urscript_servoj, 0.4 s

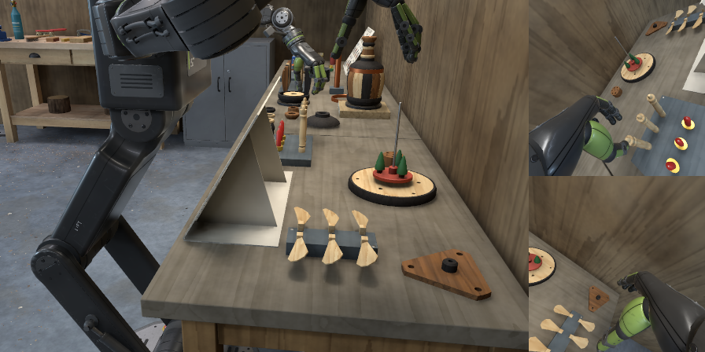R joints 98 54 -66 119 -104 98 -119, 447 -202 376, 0 0 -100, 100 0 0, 96, tips 15 -12 123, 21 106 124, 4 106 125, -13 107 122, -28 104 102. L joints 77 110 -85 118 108 -47 -30, 329 437 194, 1 0 -100, -86 51 -1, 38, tips 15 -20 124, 24 -73 126, 6 -73 125, -10 -40 66, -21 -39 59. Torso joints 452. Base. Camera 362 -1007 464, -11 93 -36, 99 12 1
servoj([1.7162, 0.9375, -1.1549, 2.0854, -1.8217, 1.7123, -2.0716]) # right
rq_move(0) # right
set_thumb([0.015, -0.012, 0.123]) # right
set_index([0.021, 0.106, 0.124]) # right
set_middle([0.004, 0.106, 0.125]) # right
set_ring([-0.013, 0.107, 0.122]) # right
set_little([-0.028, 0.104, 0.102]) # right
servoj([1.3372, 1.9126, -1.4781, 2.0591, 1.8880, -0.8274, -0.5270]) # left
rq_move(154) # left
set_thumb([0.015, -0.020, 0.124]) # left
set_index([0.024, -0.073, 0.126]) # left
set_middle([0.006, -0.073, 0.125]) # left
set_ring([-0.010, -0.040, 0.066]) # left
set_little([-0.021, -0.039, 0.059]) # left
set_torso([0.452])
set_base([0.000, 0.000, 0.0000])

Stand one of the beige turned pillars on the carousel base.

servoj([1.7160, 0.9377, -1.1550, 2.0862, -1.8219, 1.7125, -2.0712]) # right
servoj([1.3260, 1.9352, -1.5319, 2.0441, 1.9103, -0.7805, -0.5915]) # left
set_index([0.024, -0.073, 0.125]) # left
set_base([0.000, 0.000, 0.0003])
